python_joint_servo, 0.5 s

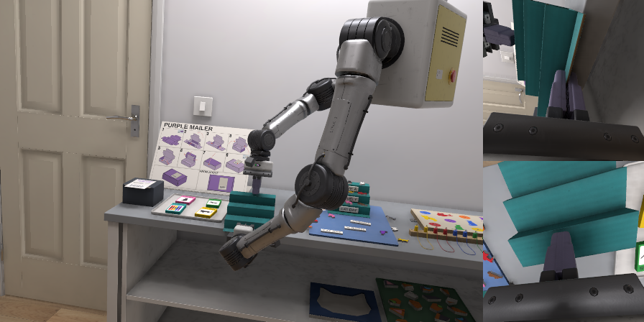R joints 68 -2 -115 72 83 -52 -42, 427 115 868, -10 18 -98, 87 50 0, 0. L joints -3 18 -9 52 129 -73 -43, 360 228 762, 47 -88 0, 0 0 -100, 1. Torso joints 578. Base. Camera -444 1270 1250, 62 -76 -19, -76 -64 7
right.servo_j([1.183, -0.040, -2.016, 1.249, 1.454, -0.902, -0.734])
right.gripper.move(0.000)
left.servo_j([-0.048, 0.321, -0.165, 0.914, 2.254, -1.272, -0.757])
left.gripper.move(0.001)
torso.move(0.578)
base.move(0.000, 0.000, 0.000)

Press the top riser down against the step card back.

right.servo_j([1.180, -0.041, -2.017, 1.245, 1.452, -0.900, -0.734])
right.gripper.move(0.001)
left.servo_j([-0.048, 0.320, -0.164, 0.913, 2.254, -1.273, -0.758])
left.gripper.move(0.018)
